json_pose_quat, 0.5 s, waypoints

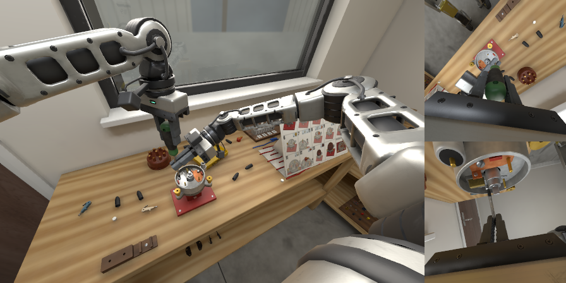R 437 -73 181, -8 90 -43, -100 -8 0, 6. L 437 -75 283, 0 0 -100, 84 55 0, 33. Base. Head -27 38. Camera 117 -38 505, 71 -35 -61, -45 -89 0
{"right": {"position": [0.437, -0.073, 0.181], "rotation": [0.362, -0.622, 0.572, 0.394], "gripper": 0.006}, "left": {"position": [0.437, -0.075, 0.283], "rotation": [0.001, 0.475, 0.880, 0.001], "gripper": 0.033}, "base": [0.000, 0.000, 0.000], "head": [-0.465, 0.662]}

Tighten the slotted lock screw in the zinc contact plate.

{"right": {"position": [0.436, -0.074, 0.181], "rotation": [0.362, -0.621, 0.572, 0.394], "gripper": 0.007}, "left": {"position": [0.437, -0.075, 0.279], "rotation": [0.000, 0.479, 0.878, -0.003], "gripper": 0.046}}
